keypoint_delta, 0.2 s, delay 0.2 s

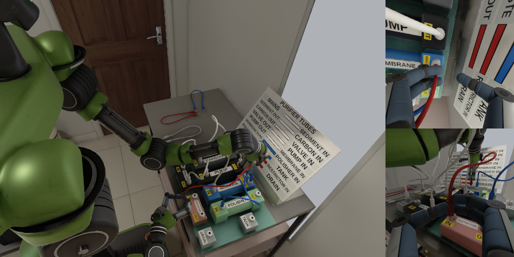R -24 784 431, 65 -8 75, 75 -9 -66, 4, tips 0 -9 125, 12 11 131, -12 12 132. L 269 782 563, 13 99 5, 90 -14 42, 22, tips 0 20 130, 12 -19 131, -12 -19 130. Base. Camera 1757, 1 70 72, 100 -1 0

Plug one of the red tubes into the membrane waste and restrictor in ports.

R499500500504499497498500503t500512493i500486491m500484490 L497526501505498502497500498t500501500i500499500m500500501 B500500500
